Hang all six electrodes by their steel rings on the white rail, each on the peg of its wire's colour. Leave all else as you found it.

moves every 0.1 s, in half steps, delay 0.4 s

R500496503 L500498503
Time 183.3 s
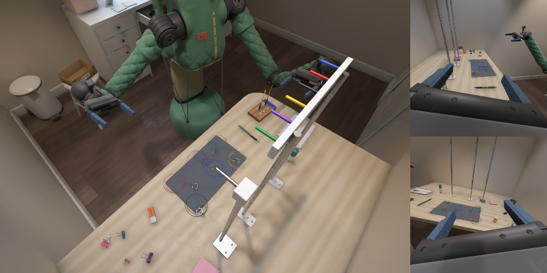C556 R423648368579507439445462426110e348733485 L595653410423507437440521577110e625739531

hold
R503496503499500501500
R506498500496500504500
R510498499494498505500
R513498497493498507500
R517498495490498509500
R522498494487496512500e507500481 L501496504
R525500492485496513500e510500475
R528500489484496515500e507496475
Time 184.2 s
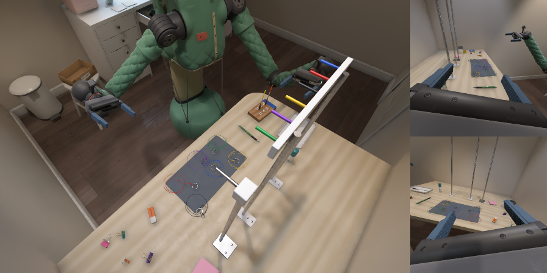C556 R424648368579507439447458426110e348733484 L595653410423507437440521577110e625739532

R530500489481494517500e504494475
R535500491478494520500e506494473
R536500489476494521500e507494469
R540502488475494523500e509492468
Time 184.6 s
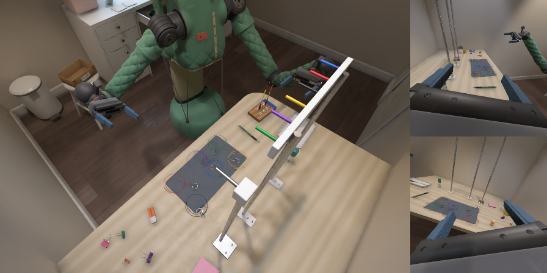C556 R428649366580508440452447429110e349732480 L595653410423507437440521577110e625739532

R543502488472492525500e508490466
R545502487470492527500e508488464
R547502487469492528500e509488462
R550502487464490529500e509486462
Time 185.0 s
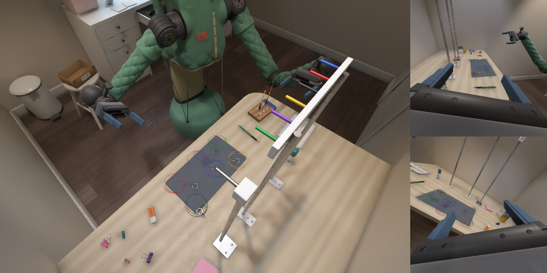C556 R436649363581510442464430438110e351731475 L595653410423507437440521577110e625739532

R553502488461488532500e509484459
R553504488463488533500e509482459
R556504488460488533500e511482458
R556504488458488534500e511480458
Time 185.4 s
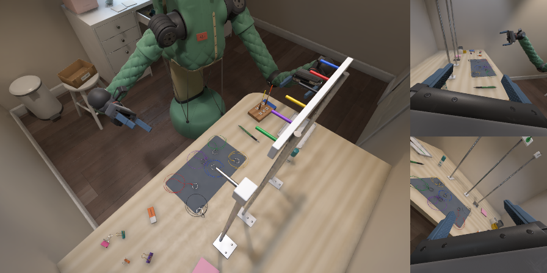C556 R446651359582514444483413454110e352729468 L595653410423507437440521577110e625739532

R554504489455488537500e511478458
R556504490454486538500e511476458
R559506491452484540500e511476458
R559508491451484541500e511474458
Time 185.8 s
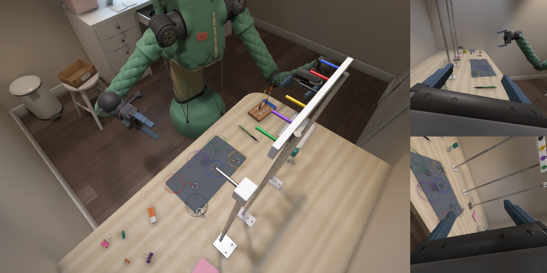C556 R458653356583518447509402482110e354726460 L595653410423507437440521577110e625739532

R553508490450484540500e509472459
R551508492450482540500e509472459
R550508493451480541500e511470461
R550508493448480544500e512468460
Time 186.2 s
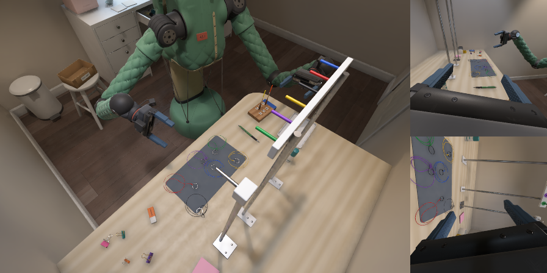C556 R470655353583523449537409518110e357721451 L595653410423507437440521577110e625739532

R548510494445480544500e509466462
R544512493446480545500e506466465
R539512492446478545500e508466466
R537514494445476546500e506466468
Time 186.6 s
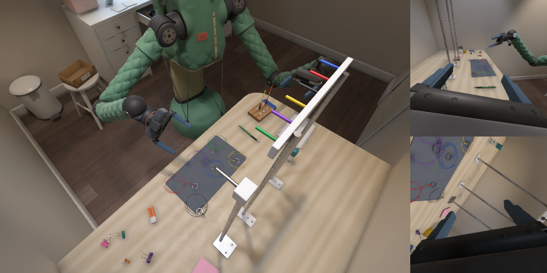C556 R482657350582529450556438555110e358715443 L595653410423507437440521577110e625739532

R534516493446478545500e507466469
R530514492448478547500e506464471
R527516492448476547500e506464473
R522516491448476547500e506466476
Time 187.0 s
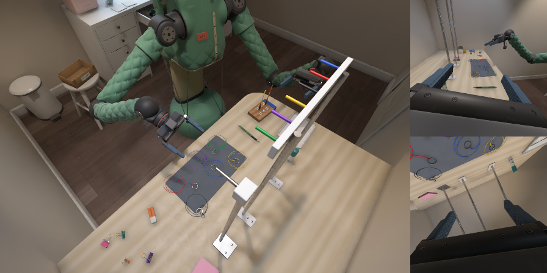C556 R492661348579535449558486580110e360707436 L595653410423507437440521577110e625739532

R519516491449476548500e506468476
R515516490452476545500e505470479
R512518489453476547500e504470480
R506518489453476547500e504470483
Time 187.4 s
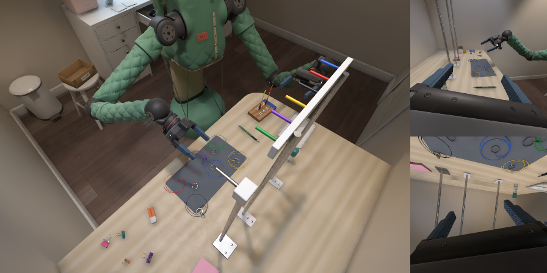C556 R499665346574541447538538584110e360698430 L595653410423507437440521577110e625739532

R503518489453476547500e505474485
R501516489458476546500
R498516489459476544500
R495516488461476543500
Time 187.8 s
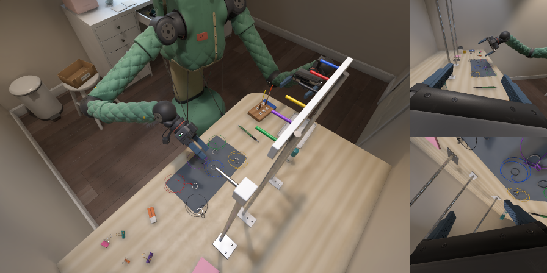C556 R502670343569546444504575566110e360690426 L595653410423507437440521577110e625739532

R491516487462478545500e502476490
R489516488463478543500e500476492
R488514489466478541500e502482493
R487514488469480541500e502484493
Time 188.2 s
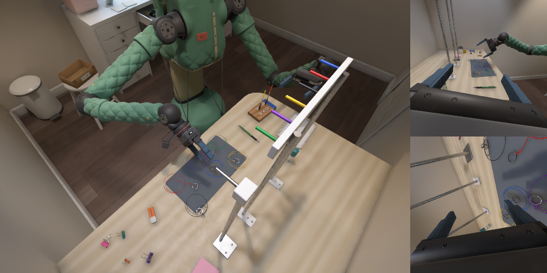C556 R503674340563550440465587536110e359682424 L595653410423507437440521577110e625739532

R484512488471482539500e500484494
R482512489472482538500e499484496
R482512489475482535500e502488496
R482510489477484534500e502490496
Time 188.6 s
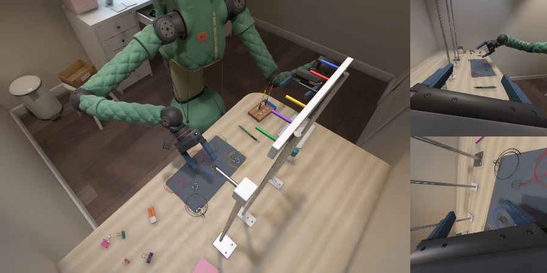C556 R501679337557552436435576503110e357676423 L595653410423507437440521577110e625739532

R482510492480486531500e500492497
R482510492481486530500e499494499
R485506492481486527500e499494499
R483506493484488525500e503498497
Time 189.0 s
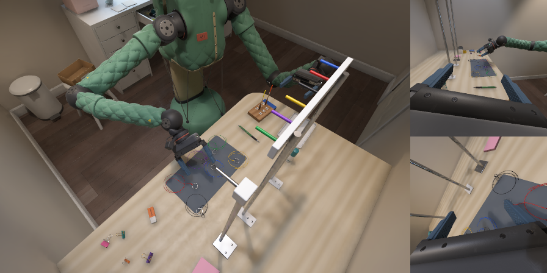C556 R497682333551554433417552479110e355670423 L595653410423507437440521577110e625739532

R485504495486490523500e503500497
R486506496487490522500e503500497
R489504497489492518500e504500496
R489502497491494514500e504500496
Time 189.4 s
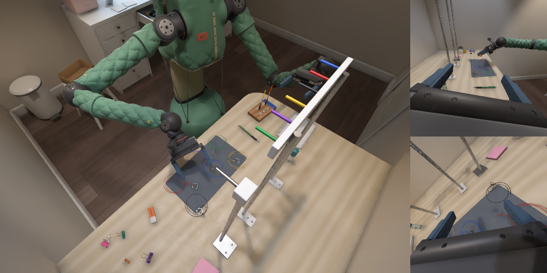C556 R493685331546554430411528463110e354666423 L595653410423507437440521577110e625739532

R490500498494494511500e504500496
R493500498495494510500
R496498501495496507500
R496496501497498505500
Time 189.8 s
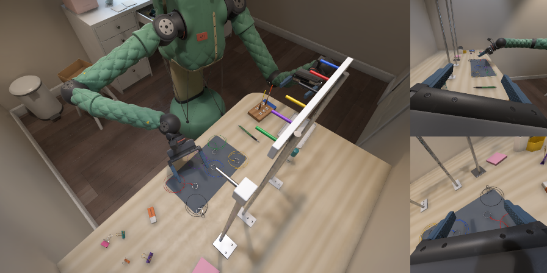C556 R490687329543554428411510455110e353664424 L595653410423507437440521577110e625739532

R499496501
hold
hold
hold
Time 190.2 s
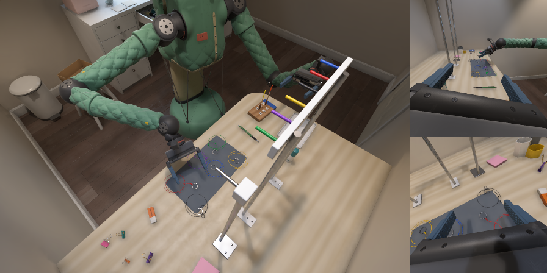C556 R488688328542554427413501451110e352663424 L595653410423507437440521577110e625739532

hold
hold
R500492506
hold
R501494504
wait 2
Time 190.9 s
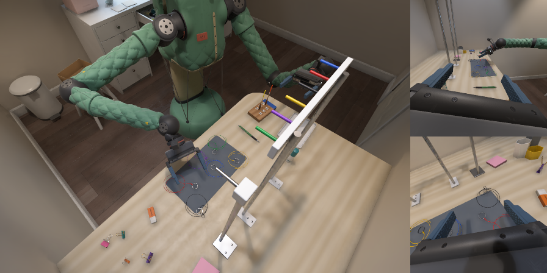C556 R488688328541555427413500451110e352663424 L595653410423507437440521577110e625739532

R505522493500500500460
R509550484500500500460
R513566478500502500460
R512564481499502499460
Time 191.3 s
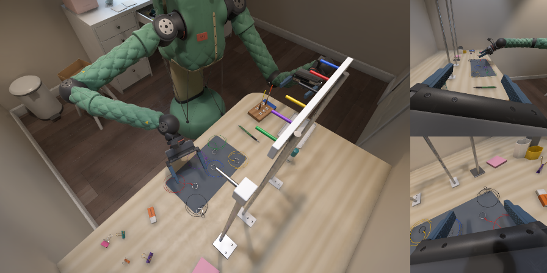C556 R488687329541555427413500451110e352662424 L595653410423507437440521577110e625739532

R508548491499500499468
R503528497
R501510501
R500500503
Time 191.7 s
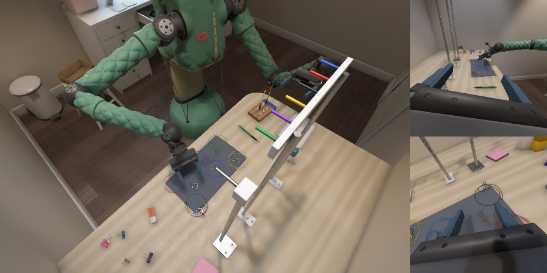C556 R491699325541555427413500451070e355667423 L595653410423507437440521577110e625739532

L501498501
R500496503499500501462
hold
hold
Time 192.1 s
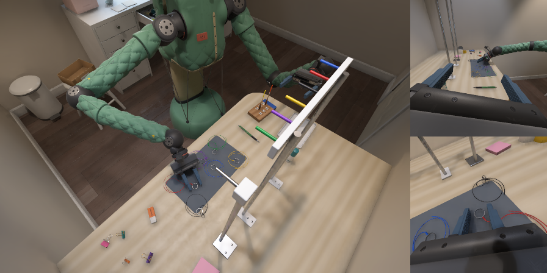C556 R491705323542554427413501451037e356670422 L595653410423507437440521577110e625739532

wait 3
R501470501
R501440501
R504414504500498500500
R508398506500494500500
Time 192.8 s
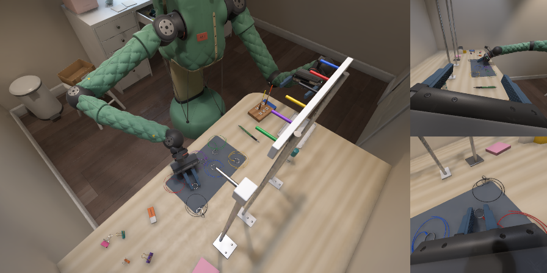C556 R491705324541554427413500451022e356670422 L595653410423507437440521577110e625739532

R512392505501490501500
R517394504500488500500
R521390505499488499500
R522390507496488496500
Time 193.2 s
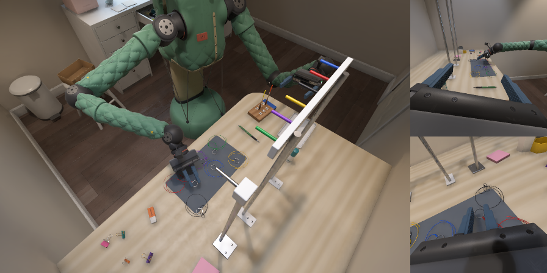C556 R491694324542554427413500451022e356668422 L595653410423507437440521577110e625739532

R522388507489488491500
R521386505480488486500
R522388504476488482500
R522388504473488479500
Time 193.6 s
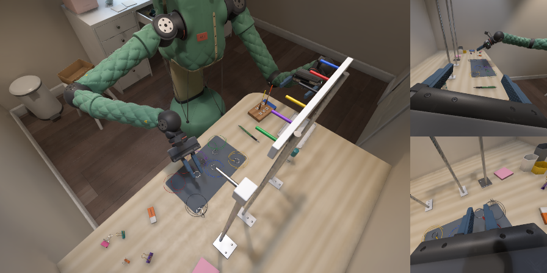C556 R495671324547554430417500444022e358664419 L595653410423507437440521577110e625739532

R522386504473488476500
R521388505474488477500
R522386507473488476500
R522384507473492476500
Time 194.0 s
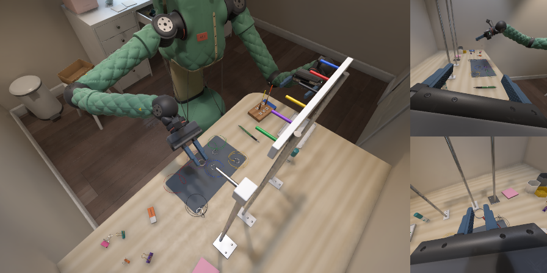C556 R500648325558541429423500436022e360662417 L595653410423507437440521577110e625739532

R519386507475496474500
R518384505475498474500
R518384505477498477500
R518390505481500482500
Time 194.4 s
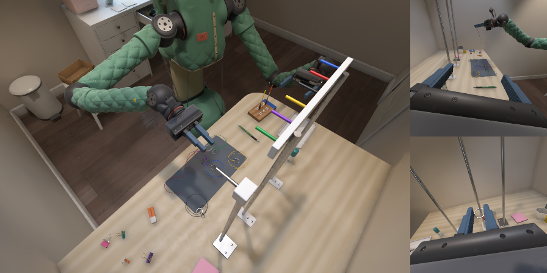C556 R504623325570515430429500430022e362662416 L595653410423507437440521577110e625739532

R514414506488502487500
R511442506495500494500
R505466506
R501486504 L500496503
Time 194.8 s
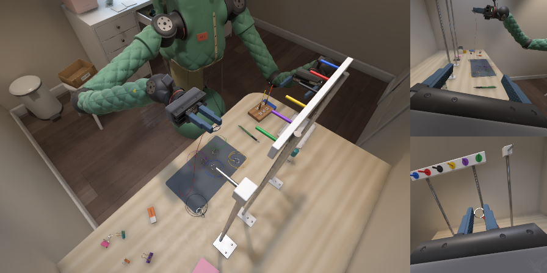C556 R509599326572491431431500428022e369665410 L595653410423507437440521577110e625739532

hold
hold
hold
hold
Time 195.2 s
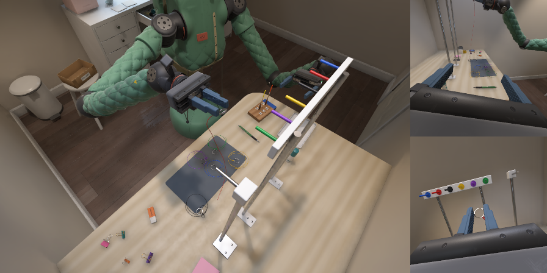C556 R511586327571483432431500428022e376665406 L595653410423507437440521577110e625739531

R501496504
hold
hold
hold
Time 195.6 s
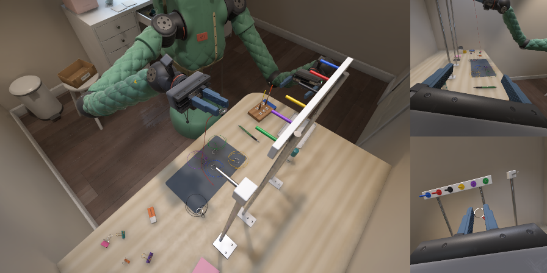C556 R511586327571483432431500428022e376665406 L595653410423507437440521577110e625739532

hold
hold
hold
hold
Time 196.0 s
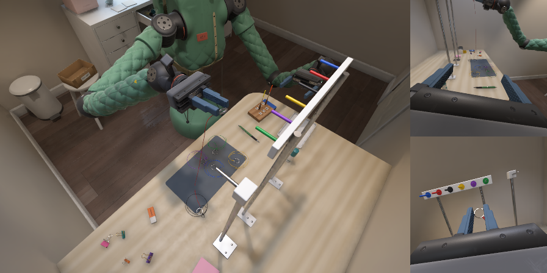C556 R511586327571483432431500428022e376665406 L595653410423507437440521577110e625739531

hold
hold
hold
hold
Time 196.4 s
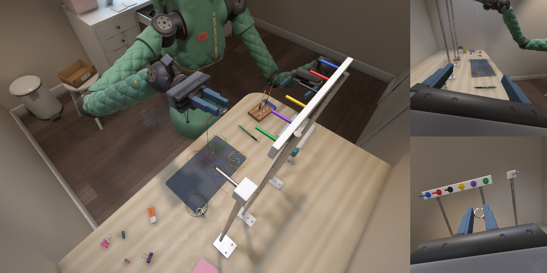C556 R511586327571483432431500428022e376665406 L595653410423507437440521577110e625739531

hold
R502494506
R522484518497500497500
R545474532493500493500
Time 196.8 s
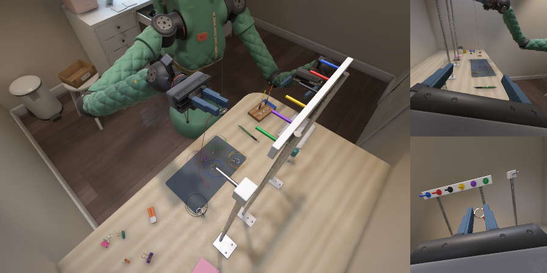C556 R511586327571483432431500428022e376665406 L595653410423507437440521577110e625739531

R570464545491500490500e584546462
R583456552487500488500e609548457
R590452553485500486500e620550457
R592452552487500485500e628546461 L501496504
